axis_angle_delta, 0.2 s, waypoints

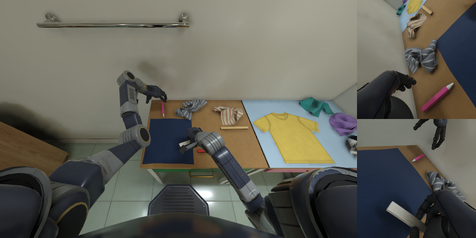R 384 -66 840, -1 0 -100, 93 36 0, 6, tips 18 32 107, 18 60 109, 6 44 65, -10 42 57, -22 41 53. L 648 146 883, 25 4 -97, -14 99 0, 96, tips 15 12 123, 21 -106 124, 4 -106 125, -13 -107 122, -28 -104 102. Base. Head 0 54. Camera 106 0 1447, 58 0 -82, 0 -100 0

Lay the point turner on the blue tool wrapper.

right position: 0.0 3.4 -0.1; rotation: 0.01 -0.04 -1.00 7.5; gripper: 0.0; thumb: 0.0 0.2 -0.1; index: 0.1 -0.6 -0.2; middle: 0.0 0.0 0.0; ring: 0.0 0.0 0.0; little: 0.1 0.0 0.0
left position: 0.0 0.0 0.0
base: 0.0 0.0 0.0
head: -0.1 0.0
